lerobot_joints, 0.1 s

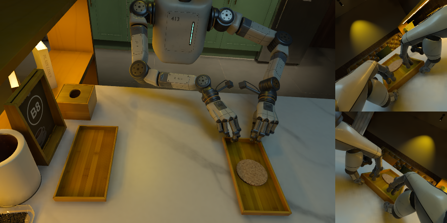R joints 51 -1 -72 81 -8 -55 68, 530 178 22, 44 28 -85, 81 29 52, 23, tips 15 29 124, 24 67 126, 6 68 125, -10 40 66, -22 39 60. L joints 45 74 -66 102 24 -11 59, 529 265 22, 45 -21 -87, -85 21 -49, 22, tips 16 -30 123, 24 -65 125, 6 -67 125, -10 -40 66, -22 -39 60. Torso joints 424. Camera 1107 -116 628, -75 7 -65, 2 100 9
{"right_j1.pos": 50.7, "right_j2.pos": -0.8, "right_j3.pos": -72.1, "right_j4.pos": 80.9, "right_j5.pos": -8.0, "right_j6.pos": -54.7, "right_j7.pos": 68.2, "right_grip.pos": 24, "right_thumb_x.pos": 15.5, "right_thumb_y.pos": 29.4, "right_thumb_z.pos": 123.7, "right_index_x.pos": 23.5, "right_index_y.pos": 67.3, "right_index_z.pos": 125.5, "right_middle_x.pos": 6.3, "right_middle_y.pos": 67.6, "right_middle_z.pos": 125.3, "right_ring_x.pos": -10.3, "right_ring_y.pos": 40.0, "right_ring_z.pos": 66.2, "right_little_x.pos": -21.7, "right_little_y.pos": 39.2, "right_little_z.pos": 59.9, "left_j1.pos": 44.8, "left_j2.pos": 74.4, "left_j3.pos": -65.8, "left_j4.pos": 102.5, "left_j5.pos": 24.1, "left_j6.pos": -11.2, "left_j7.pos": 58.7, "left_grip.pos": 23, "left_thumb_x.pos": 15.9, "left_thumb_y.pos": -29.5, "left_thumb_z.pos": 123.4, "left_index_x.pos": 24.2, "left_index_y.pos": -65.3, "left_index_z.pos": 125.4, "left_middle_x.pos": 6.1, "left_middle_y.pos": -67.1, "left_middle_z.pos": 125.3, "left_ring_x.pos": -9.8, "left_ring_y.pos": -40.2, "left_ring_z.pos": 65.9, "left_little_x.pos": -21.6, "left_little_y.pos": -39.2, "left_little_z.pos": 59.6, "t1.pos": 424.0}

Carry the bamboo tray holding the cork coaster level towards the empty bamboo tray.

{"right_j1.pos": 49.9, "right_j2.pos": -0.9, "right_j3.pos": -72.4, "right_j4.pos": 79.3, "right_j5.pos": -9.0, "right_j6.pos": -53.4, "right_j7.pos": 68.8, "right_grip.pos": 19, "right_thumb_x.pos": 15.4, "right_thumb_y.pos": 30.4, "right_thumb_z.pos": 124.7, "right_index_x.pos": 23.5, "right_index_y.pos": 62.3, "right_index_z.pos": 125.5, "right_middle_x.pos": 6.3, "right_middle_y.pos": 62.6, "right_middle_z.pos": 125.2, "right_ring_x.pos": -10.4, "right_ring_y.pos": 40.4, "right_ring_z.pos": 66.1, "right_little_x.pos": -21.0, "right_little_y.pos": 39.0, "right_little_z.pos": 59.7, "left_j1.pos": 43.1, "left_j2.pos": 73.1, "left_j3.pos": -64.9, "left_j4.pos": 100.9, "left_j5.pos": 22.5, "left_j6.pos": -10.5, "left_j7.pos": 59.2, "left_grip.pos": 19, "left_thumb_x.pos": 14.9, "left_thumb_y.pos": -29.5, "left_thumb_z.pos": 124.4, "left_index_x.pos": 24.2, "left_index_y.pos": -60.3, "left_index_z.pos": 125.4, "left_middle_x.pos": 6.1, "left_middle_y.pos": -62.1, "left_middle_z.pos": 125.3, "left_ring_x.pos": -9.9, "left_ring_y.pos": -40.2, "left_ring_z.pos": 65.9, "left_little_x.pos": -21.1, "left_little_y.pos": -39.3, "left_little_z.pos": 59.1, "t1.pos": 423.5}
